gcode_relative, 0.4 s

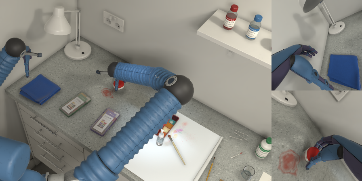R 726 -508 51, 1 1 -100, 87 -48 0, 60, tips 14 6 144, 24 81 142, 6 81 142, -10 75 138. L 760 -40 204, 0 0 -100, -100 0 0, 116, tips 15 27 139, 23 -111 142, 6 -111 142, -11 -112 137. Camera -498 -290 1410, 64 -17 -75, -17 -98 8

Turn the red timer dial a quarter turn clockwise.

T1 G91 G1 X3.0 Y2.9 Z-0.2 A0.0 B-0.2 C-31.8 S45.0
T1 M100 (thumb) -2.2 0.9 0.3
T1 M100 (index) 0.3 2.5 1.9
T1 M100 (middle) -0.1 1.6 1.5
T2 G91 G1 X0.4 Y0.1 Z-0.2
